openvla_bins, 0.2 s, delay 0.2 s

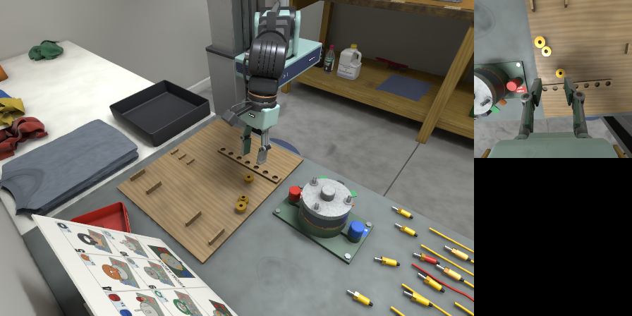R 41 -11 682, -9 83 55, -71 -44 55, 41. Camera 581, -6 -73 -68

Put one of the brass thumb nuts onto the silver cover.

128 135 135 134 132 125 109
